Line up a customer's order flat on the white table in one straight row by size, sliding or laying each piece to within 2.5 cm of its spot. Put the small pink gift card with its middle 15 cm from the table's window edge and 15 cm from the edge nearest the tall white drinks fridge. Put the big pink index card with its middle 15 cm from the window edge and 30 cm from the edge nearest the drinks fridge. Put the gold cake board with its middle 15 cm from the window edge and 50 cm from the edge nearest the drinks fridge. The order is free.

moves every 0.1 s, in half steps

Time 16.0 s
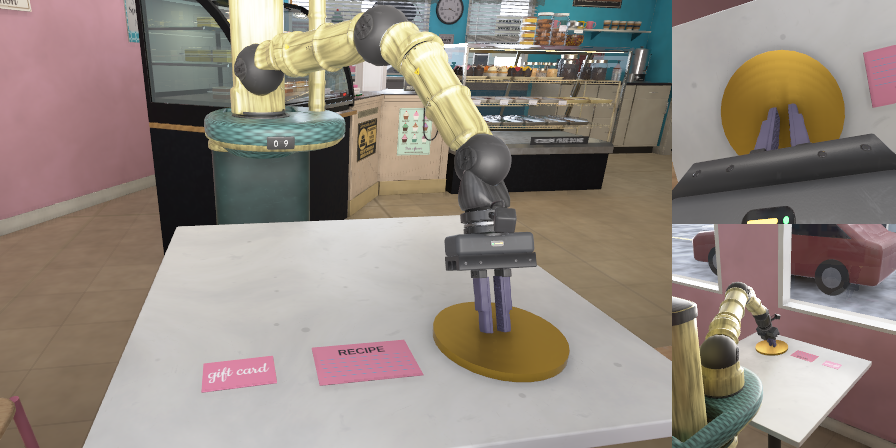C520 R558587386507590458402500483014e521491469

R516500463
R509500477496500498500
R504500489
hold
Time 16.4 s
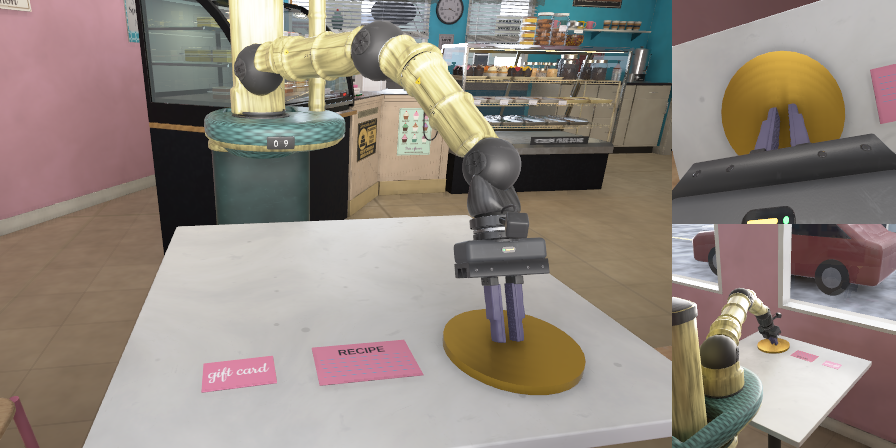C520 R559587381508589456402500483014e520497467

hold
R497476500501498502500
R494450502503500500540
R478426511506500500540
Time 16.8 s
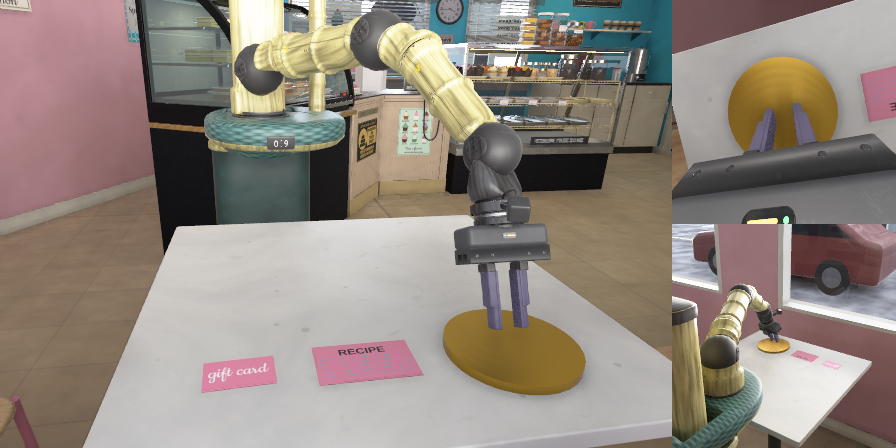C520 R558581382508590457402500482036e519493467

R460418524510500502540
R442422534513500502540
R431430540513500502540
R424438541513500502524
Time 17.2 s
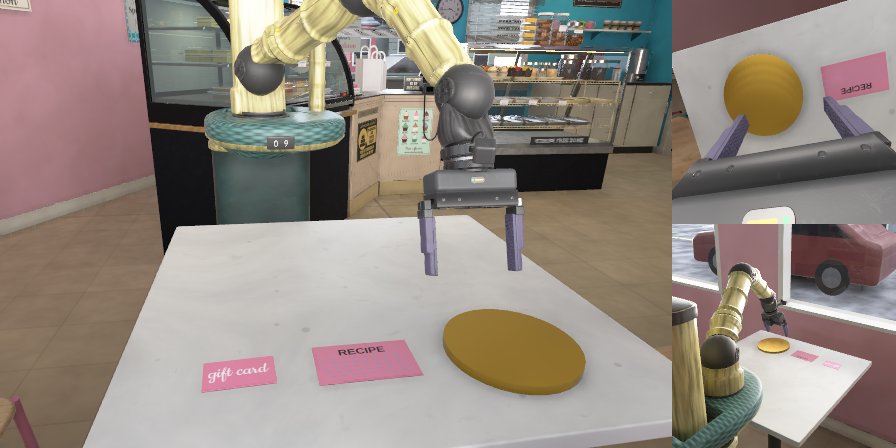C520 R546564389507593464402500482110e513471469

R421444543514500504500
R426450542513500502500
R437460537
R454474526504500502500
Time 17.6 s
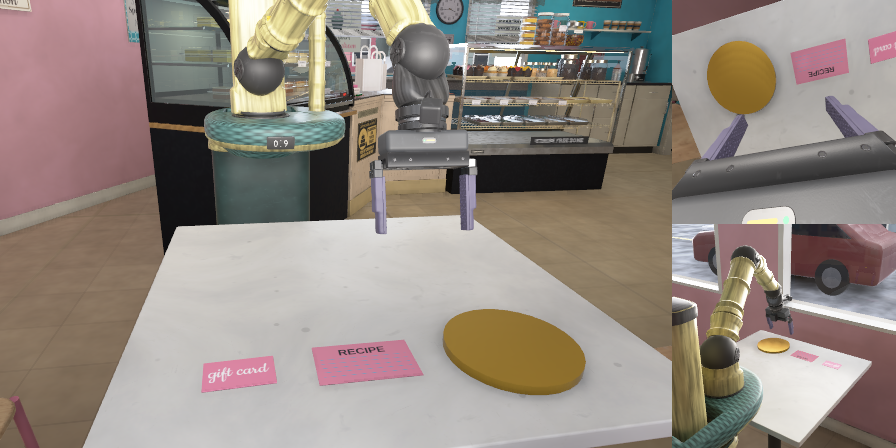C520 R531555397506595470402500482110e503454473

R473484515
hold
R496498501
hold
